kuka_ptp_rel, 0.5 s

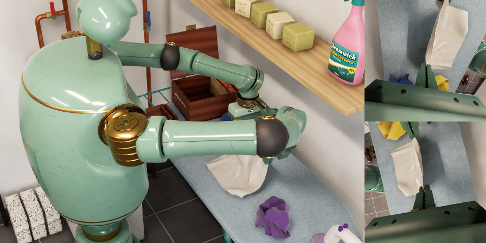R joints 104 35 -123 88 -74 56 -70, 507 -148 992, -1 38 -92, 100 2 -1, 2. L joints 77 4 -79 69 109 -114 10, 506 -6 995, -1 -1 -100, -100 0 1, 2. Torso joints 403. Base. Camera -233 -1173 2016, 33 75 -58, 91 -41 -1

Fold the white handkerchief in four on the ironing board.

R: PTP_REL {A1 -2.40, A2 -0.50, A3 -0.11, A4 -1.24, A5 -1.60, A6 -4.16, A7 0.70}
R: GRIP(0.0)
L: PTP_REL {A1 -2.17, A2 -0.24, A3 -0.27, A4 -0.81, A5 -6.62, A6 4.29, A7 -2.69}
L: GRIP(3.0)
